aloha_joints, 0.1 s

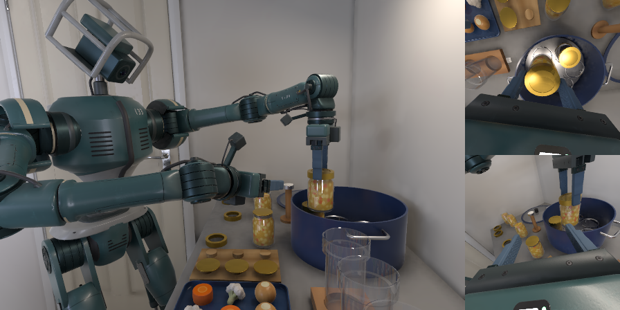R joints 73 22 -78 79 -41 40 -70, 514 112 223, -3 97 -23, 100 3 0, 90. L joints 98 30 -89 56 -87 98 -143, 602 256 229, 1 0 -100, -19 98 -1, 64. Torso joints 414. Base. Camera 853 -400 392, -62 76 -17, 78 63 -4
[1.717, 0.528, -1.545, 0.973, -1.521, 1.717, -2.504, 0.59, 1.277, 0.380, -1.367, 1.375, -0.708, 0.693, -1.214, 0.82, 0.414, 0.000, 0.000, 0.000]

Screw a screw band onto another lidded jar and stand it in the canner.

[1.649, 0.549, -1.556, 1.018, -1.542, 1.647, -2.483, 0.51, 1.277, 0.381, -1.367, 1.377, -0.708, 0.692, -1.214, 0.82, 0.414, 0.000, 0.000, 0.000]
